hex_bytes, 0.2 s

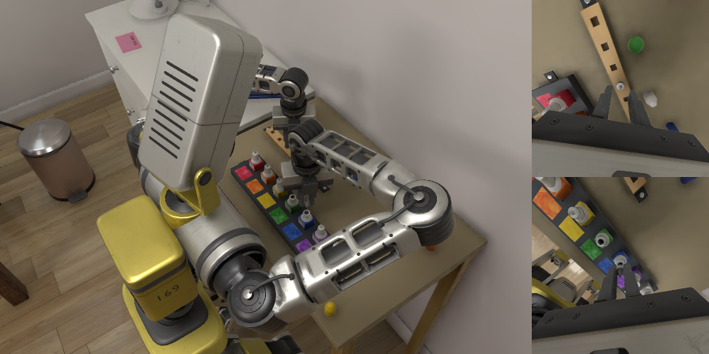R 44 849 644, 0 100 1, 99 0 13, 13. L 24 900 885, -1 100 0, 100 1 -2, 29. Base. Camera 962, -5 76 65, 100 6 0

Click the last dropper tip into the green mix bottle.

7C47F4845800800800FFF80180082A800800800BD1800800800
